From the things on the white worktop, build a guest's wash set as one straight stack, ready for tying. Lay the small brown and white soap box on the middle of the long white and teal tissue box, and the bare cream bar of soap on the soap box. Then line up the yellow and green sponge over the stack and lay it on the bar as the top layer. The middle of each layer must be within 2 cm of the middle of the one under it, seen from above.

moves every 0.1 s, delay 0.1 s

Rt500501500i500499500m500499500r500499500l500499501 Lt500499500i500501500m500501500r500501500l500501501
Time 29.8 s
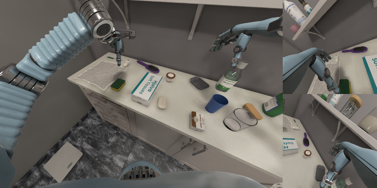C549 R587546345500600500495500600108t516523626i525655627m507655627r489656622l472656603e626533250 L475559369500600500505500400108t516477626i525345627m506345627r489344622l472344603e414546302

R498504495500497500500t500508502i500488500m500488500r500488500l501493503 L506502496500505500500t500492502i500512500m500512500r500512500l500507503
R496511488500492500500t500510502l500491503 L515506490500512500500t500490502i500512500l500509503
R495515483500488500500t500509500i500501500m500501500r500495500l500496501 L520509487500516499500t500490500i500512500m500512500r500512500l500512501
R495516482500487500500t500505501i500497500m500498500r500498500l500498499 L521509486500518498500t500493499i500505500m500505500r500505500l500504499
R495517482500487500500t500500501i500497500 L521509486500519497500i500505500m500505500r500505500l500504499
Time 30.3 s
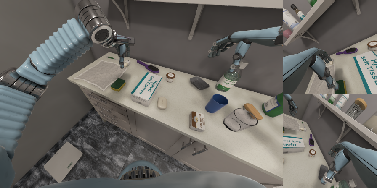C549 R585551339500600500482500598099t516533628i525648628m507648628r489646623l472648606e626542247 L482562365501600500486500401091t516466628i525359627m506359627r489358622l472357607e413548301

R495517482500487500500t500501498l500499500 L521510486500518497500
R494517482499487500500t500503498m500500501 L521510486500518497500t500497499
R494517482499487500500t500508499i500497501m500499500 L522509486499518497500t500498500i500501500m500501500r500501500
R495517482499487500500t500501501i500499500 L521509487499518497500t500495500
R495517482499487500500t500501502i500497501m500498500 L521509487499518497500t500499500i500502500m500501500
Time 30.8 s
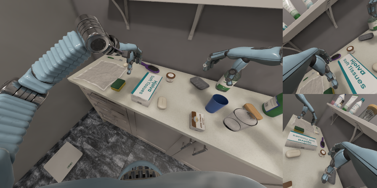C549 R582560330500600501460499592091t516536627i525643628m506644628r489644622l472647606e625557241 L493567357505600498455501411085t516464627i525362627m506362627r489362622l472359606e411555298

R494517482500487500500t500497499i500501499m500501500 L521510486499518497500t500496501i500504501m500502500
R494517481500487500500m500501500 L522510486499518497500t500499500i500499500m500501500
R495517481499487500500 L522510487499518497500i500498500
R495517482499487500500i500501500 L522509487499518498500m500499500
R495518483499487500500 L522509487498518498500
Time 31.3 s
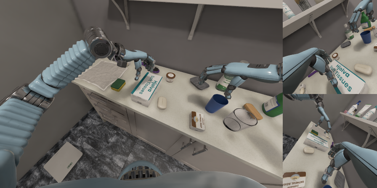C549 R579571319500600501436500577092t516534627i525643627m506644627r489644622l472647606e621567234 L506573349508599494424502435080t516460627i525363628m506364627r489362622l472359606e412560297

R495518483500487500500 L522509487498518498500
R495518483500487500500 L522510486499518499500
R495519483499487500500 L521510486499518499500
R495519485499487500500 L521510487498518499500
R495520486499487500500 L522512488498518499500
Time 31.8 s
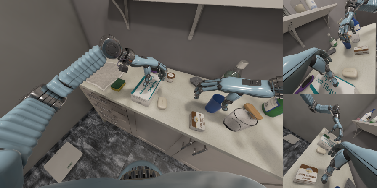C549 R576580310500600501420500560092t516534627i525643627m506644627r489644622l472647606e618574229 L518578342508599489408503462080t516459627i525363628m506363627r489362622l472359606e420563300

R496521487500487500500 L521513488499518499500
R497522488500487500500 L520514488499518499500
R497522491500488500500 L519516488499518499500
R498521495500489500500 L517519489499518500500
R499515497499492500500 L513521492500517500500
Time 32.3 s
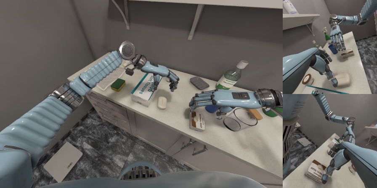C549 R574592304500600501408499539092t516534627i525643627m506644627r489644622l472647606e615579227 L529585335504599483400504497080t516459627i525363628m506363627r489362622l472359606e433566304

L509522495500517500500
L505516497500512500500
hold
hold
L499500500500500500500
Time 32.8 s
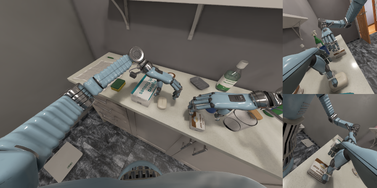C549 R574596303500600500405500532092t516534627i525643627m506644627r489644622l472647606e614580228 L533594332500598482402504521080t516459627i525363628m506363627r489362622l472359606e443568305

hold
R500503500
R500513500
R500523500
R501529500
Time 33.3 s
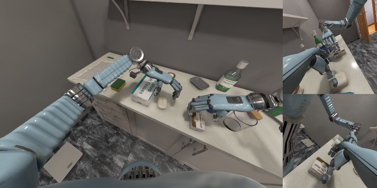C549 R574600303500600500405500532092t516534627i525643627m506644627r489644622l472647606e614581228 L533595332500598482402504522080t516459627i525363628m506363627r489362622l472359606e443568305

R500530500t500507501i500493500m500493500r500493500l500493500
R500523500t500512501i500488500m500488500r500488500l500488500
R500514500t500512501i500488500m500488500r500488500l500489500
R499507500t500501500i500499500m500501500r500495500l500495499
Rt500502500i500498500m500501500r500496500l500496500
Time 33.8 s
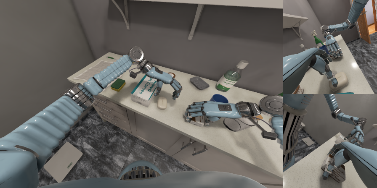C549 R574613303500600500405500532071t516545628i525632627m506632627r489632622l473634607e610586225 L533595332500598482402504522080t516459627i525363628m506363627r489362622l472359606e443568305

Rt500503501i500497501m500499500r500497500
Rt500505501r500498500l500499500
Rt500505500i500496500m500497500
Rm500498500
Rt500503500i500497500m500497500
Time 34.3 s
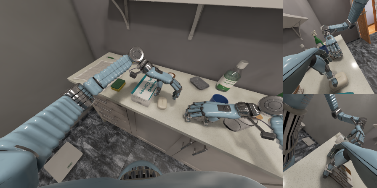C549 R574613303500600500405500532065t516549628i525629628m506632627r489629622l473632606e610586225 L533595332500598482402504522080t516459627i525363628m506363627r489362622l472359606e443568305

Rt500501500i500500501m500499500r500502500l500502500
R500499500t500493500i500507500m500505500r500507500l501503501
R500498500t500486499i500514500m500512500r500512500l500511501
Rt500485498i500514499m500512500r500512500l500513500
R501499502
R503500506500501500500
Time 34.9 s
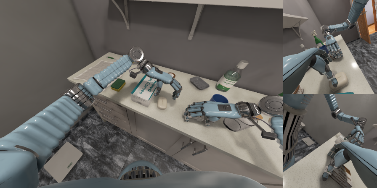C549 R574612303500600500405500532080t516541628i525638628m506638628r489639623l473641607e610586225 L533595332500598482402504522080t516459627i525363628m506363627r489362622l472359606e443568305

R504500510500502500500r500501500
R505499513501502500500m500501500
R506499515501502499500
R507500516500503499500
R506500515500503500500t500512501i500488500m500488500r500488500l500489500
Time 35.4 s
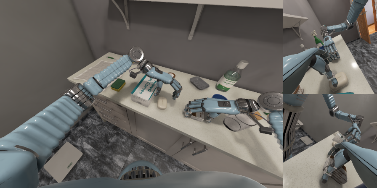C549 R577612309500600500406500535091t516536627i525643627m506643628r489644623l473647606e611585229 L533595332500598482402504522080t516459627i525363628m506363627r489362622l472359606e443568305

R505499512500502500500
R503499507t500511501i500489500m500488500r500489500l500490499
Rt500499500i500501500m500502500r500497500l500497499
R500500500t500500501i500501501
Rt500502501i500499501m500503500
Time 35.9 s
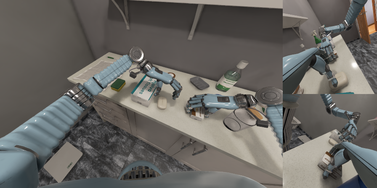C549 R579612315500600500407500538070t516545628i525632627m506632628r489631623l473634606e611585234 L533595332500598482402504522080t516459627i525363628m506363627r489362622l472359606e443568305

R500500500500501500500r500499500
Rt500504500i500497500m500498500l500499500
hold
Rl500498500 L500507499
Rt500503500i500497500m500498500l500498500 L500520500500499500500
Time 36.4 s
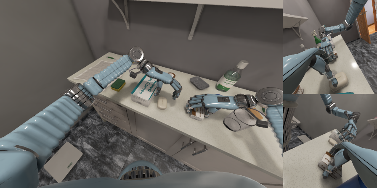C549 R579612315500600500408500539070t516547629i525632628m506634628r489631623l473634606e611585234 L533595332500598482402504522080t516459627i525363628m506363627r489362622l472359606e443568305

R499499500i500496500 L500531500
R499497500t500503500l500499500 L500536500
R500491500t500504500l500499500 L500533500t500488500i500512500m500512500r500512500l500512500
R500484499m500499500 L500524500
R500482499i499495500m500498500 L500514499t500489500i500511500m500510500r500510500l500510500
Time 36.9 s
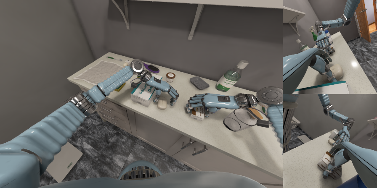C549 R579611315500600500408500539068t516548628i525632628m506633628r489631623l473631606e612584234 L533610332500598482402504521074t516456628i525366628m506366627r489365622l473363606e444575302

R500483500r500499500l500499500 Lt500497500i500501500m500501500r500505500l500505500
R499487500 Lt500495500i500503500m500501500
L500501500500499500500t500492500i500506500m500502500r500502500
Lt500493500
L499500500t500492500i499507500m500505500l500503500
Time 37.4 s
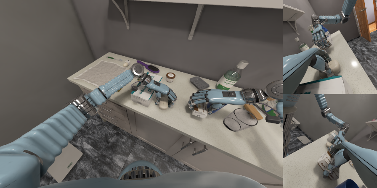C549 R579603315500600500408500539067t516549628i525632628m506632628r489631623l473630606e614582235 L534614332500598482402504520056t517446628i525374627m506373627r489375622l473374606e445577301

Lt500494500
Lt500491500i499509500m500505500r500502500
Lt500489500i500510500m500506500
L499499500t500489499m500506499r500503500
L500497500i499510499
L500492500t500490499
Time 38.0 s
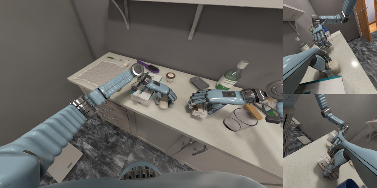C549 R579604315500600500408500539067t516549628i525632628m506632628r489631623l473630606e613582235 L533614332500598482402504520052t516444628i525374628m506375628r489376622l473377606e444577301

L500484500
L500478500
L500475499e496487507
L499480499
hold
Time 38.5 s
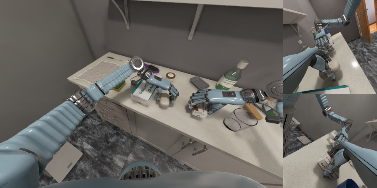C549 R579604315500600500408500539067t516549628i525632628m506632628r489631623l473630606e613582235 L534605332500598482402504520053t516444628i524375627m506375627r489376622l473377606e443573303

L500498500
hold
hold
R500493499 L500486499
R500485500 L499472500
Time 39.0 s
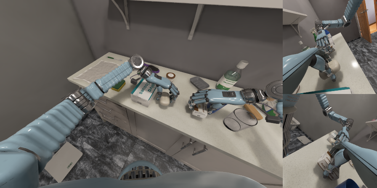C549 R579604315500600500408500539067t516549628i525632628m506632628r489631623l473630606e613582235 L534603332500598482402504520052t516444628i524375627m506375627r489376622l473377606e443572303

R497477501502500500500 L495463501
R493471502504500499500 L488459503500501500500
R483466508504500499500 L475465507500502500500
R472467516504500500500 L463475510
R463477522504500500500 L456486513500501500500
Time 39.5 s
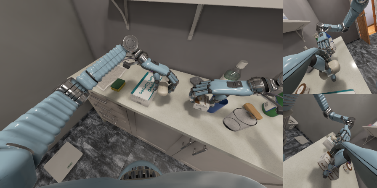C549 R574589318501600505408499539067t516549628i525632628m506632628r489631623l473630606e616578239 L526583335500598483402504521052t516444628i524375627m506375627r489376622l473377606e439563307

R457487524504500500500 L453493513
R455493526505500500500 L453498513499502500500
R455496527505500500500 L453500513
R454497527504501500500e484505537 L452501513e480491495
R454497526504501500500 L452500513500501501500
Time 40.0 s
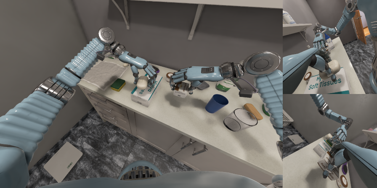C549 R550583333503599512408498539067t516549628i525632628m506632628r489631623l473630606e614576257 L500580342500598482403504524052t516444628i524375627m506375627r489376622l473377606e427560305

R454497526504500500500 L452500514500502501500
R454498527504500500500 L454500513
R454499527504500501500 L457500512500501500500
R455501526504500501500 L461500511
R459507523504500500500 L470500508500501501500
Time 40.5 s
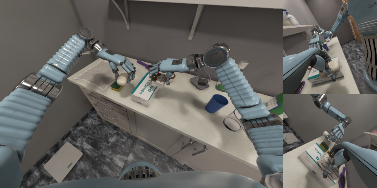C549 R528582347504598517408497539067t516549628i525632628m506632628r489631623l473630606e602577279 L477580349500598482403505526052t516444628i524375627m506375627r489376622l473377606e420554303

R466515519504501500500 L480500506
R480520512504501501500 L491500502500501501500
R492520504503500500500 L498499500
R499517500503500500500
R500512499503500500500
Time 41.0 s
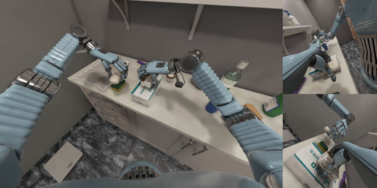C549 R513591356504597523408495540067t516549628i525632628m506632628r489631623l473630606e592581286 L467580352499598482404504527052t516444628i524375627m506375627r489376622l473377606e420551304

R500507499
R500505499502500500500i500496500r500499500e498507496
R500503499t500501500i500499500m500499500
R500501499t500499500i500501500m500501500r500501500l500501500
Rt500496500i500503500m500504500r500504500l500504500
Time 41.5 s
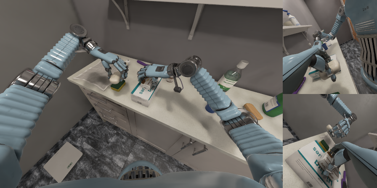C549 R513594356504596526408493539067t516548628i525633628m506632628r489631623l473630606e592584283 L467580351499598482404504527052t516444628i524375627m506375627r489376622l473377606e420551304

Rt500495500i500505500m500506500r500506500l500505500
Rt500487499i500511500m500510500r500511500l500515500 L501500500
Rt500490499i500508500
R500500500i500504500
R500498500t500498499
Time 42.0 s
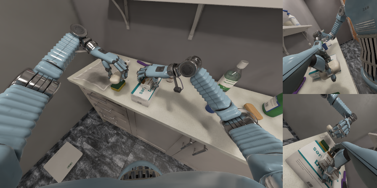C549 R513594356504596526408494539090t516536628i525643628m506643628r489642623l472646606e592584283 L467580352499598482404504527052t516444628i524375627m506375627r489376622l473377606e420551304

R500485499
R501471498
R509462493500501500500 L502499500
R520461487500503500500 L505499500
R531473478500504500500 L512499501500501500500
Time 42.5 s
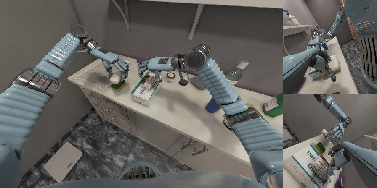C549 R516581353505596526409493541092t516535627i525643628m506643628r489643623l472647606e594579286 L468580352499598482404504527052t516444628i524375627m506375627r489376622l473377606e421551304

R540487471500504500500 L519499502
R544494469499504500500e530499461 L528499504501502500500
R545496468499504500500e527500457 L535498505502503500500
R545498468499504500500e525499454 L542497506502503500500
R544498469499504499500e521499453 L547498506501503500500
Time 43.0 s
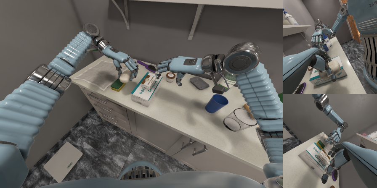C549 R538574338506596526412493548092t516535627i525643628m506643628r489643623l472647606e609576269 L482580354498599483405504531052t516444628i524375627m506375627r489376622l473377606e428550308

R543497470499503499500e516500455 L549498507501503499500
R540497472499503499500 L547499507501503499500
R532498477499503499500 L540502506502502500500
R522499484 L532505505502501500500
R511500491499501499500 L521509503501501499500
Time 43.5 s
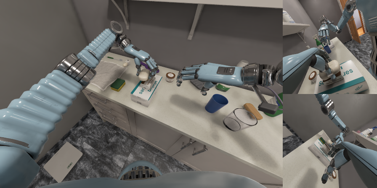C549 R559573323508596526415493553092t516535627i525643628m506643628r489643623l472647606e615577246 L507580357498599485407503536052t516444628i524375627m506375627r489376622l473377606e450545313

L511512502
L504511501502500500500
R500500500500500500500 L501509500
L500506500
L500505500t501492500i500507500m500504499r500502500
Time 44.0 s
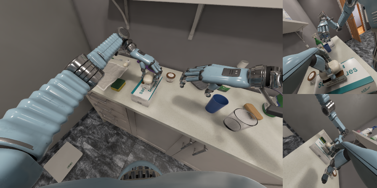C549 R561573322509596525416494553092t516535627i525643628m506643628r489643623l472647606e616577242 L512586358498599486407503537052t516444628i524375627m506375627r489376622l473377606e457545313

Lt500497500i500502500m500502500r500501500
L499502500t500501500i500499500m500499500r500499500l500499500
R499500500 Lt500503500i500497500m500497500r500496500l500496500
Lt500505500i500495500m500495500r500495500l500494500
Lt500515500i500487500m500487500r500487500l501487500
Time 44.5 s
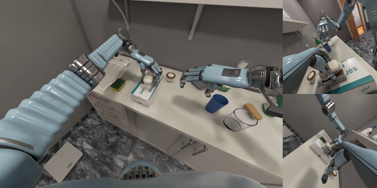C549 R561573322509596525416494553092t516535627i525643628m506643628r489643623l472647606e616577242 L512587358498599486407503537058t516447628i525372627m506372627r489373623l473374606e457545313

Lt500516499
Lt500509499i500495500m500495500r500493500
L500497499500500499500t500506499i500496500m500496500r500494500l499491500
L500486499t500509501i500489500m500486500r500484500l499482497
L499474500500499500500t500515500i500484500m500485500
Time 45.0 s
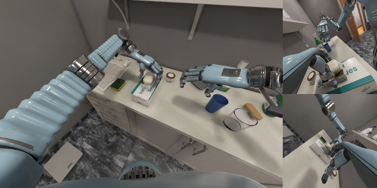C549 R561573322509596525416494553092t516535627i525643628m506643628r489643623l472647606e616577242 L512587358499599486407504537084t516462627i525361627m506361627r489361623l473360606e457545313

R500499499 L496470501501494500500t500510500m500489500r500489499l500493498e476496500
L491474502502488500500t500510498l501502502
L483483502502485500500l500500501
L477491504502483499500l500499499
L475498505502482499500
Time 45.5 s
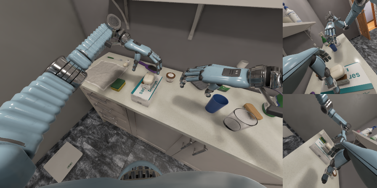C549 R561573322509596525416494553092t516535627i525643628m506643628r489643623l472647606e616577242 L507574359500599490402502518108t516478627i525345627m507345628r489344622l472345604e442546312

L474503506502482500500t500499500
L475506506502482500500
L476507506502482500500
L475508505502483500500
L475508506502483501500
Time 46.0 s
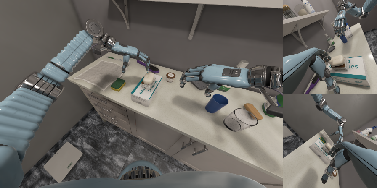C549 R561573321509596525416493553092t516535627i525643628m506643628r489643623l472647606e616577242 L493576363503600495401502483108t516477627i525345627m507345628r489344622l473347606e421554304

L475508506501482501500
L476508506501482501500
L476508505501483501500e477502482
L476508505501483501500e479501482
L476510506501482501500e482502483
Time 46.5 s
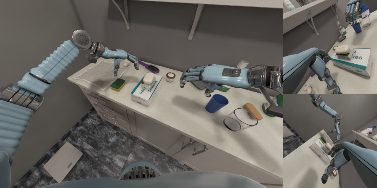C549 R561573321509596525416494553092t516535627i525643628m506643628r489643623l472647606e616577242 L480581367502600498413501451108t516477627i525345627m507345628r489344622l473347606e407558294

L477511506501482501500
L478512506501483501500
L479513505501483501500
L480516505501482501500
L483518504500482501500
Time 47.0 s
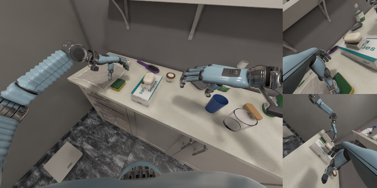C549 R561573322509596525416494553092t516535627i525643628m506643628r489643623l472647606e616577242 L467588371501600500435501424108t516477627i525345627m507345628r489344622l473347606e399560285

L487521503500483501500
L492521502500485501500
L497513501500491500500
hold
hold
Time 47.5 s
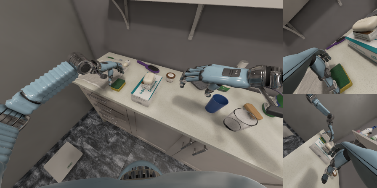C549 R561573322509596525416494553092t516535627i525643628m506643628r489643623l472647606e616577242 L462597372500600500457500410108t516477627i525345627m507345628r489344622l473347606e398565281

L500499499
L500501499
L500511500
L500523500
L499529500
L499529499t500495500i500506500m500505500r500506500l499503501
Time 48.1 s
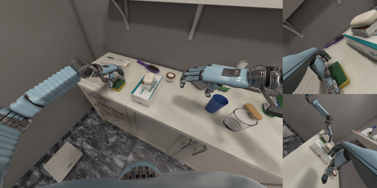C549 R561573322509596525416494553092t516535627i525643628m506643628r489643623l472647606e616577242 L462602372500600500456500410108t516477627i525345627m507345628r489344622l473347605e398567280

L500524499t500491502i500512500m500511499r500512500l499505501
L500516500t500490501i500512500m500511500r500512500
L500508500t500491500i500504500m500505500r500505500
Li500504500m500504500r500503500l500502498
Ll500503499
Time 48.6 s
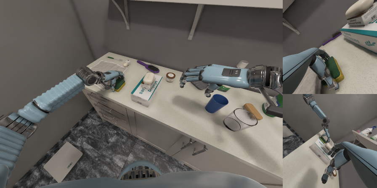C549 R561573322509596525416494553092t516535627i525643628m506643628r489643623l472647606e616577242 L462613372500600500456500410093t516466628i525356627m506356627r489356622l472353607e400573278

hold
Lt500498499i500501500m500501500r500503500l500503500
Li500502500m500501500r500506500l500505500
Lt500497501i500504501m500502501
Lt500495501i500505501m500503501
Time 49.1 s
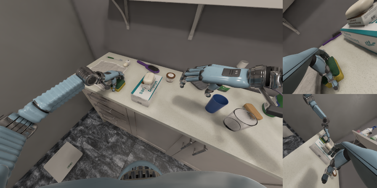C549 R561573322509596525416494553092t516535627i525643628m506643628r489643623l472647606e616577242 L462613372500600500456500410091t516466627i525358627m506358627r489360622l472359606e400573278

Ll500501500
L500498500m500502500
L500495500
L500489500
L500483500r500502500
L500481500
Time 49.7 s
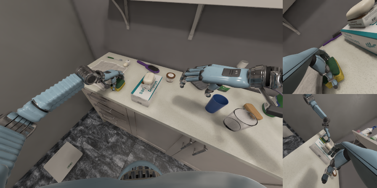C549 R561573322509596525416494553092t516535627i525643628m506643628r489643623l472647606e616577242 L462610372500600500456500410086t516463628i525361628m506360628r489363622l472361606e399572279

L500484499
L500492499
L500497500
hold
hold
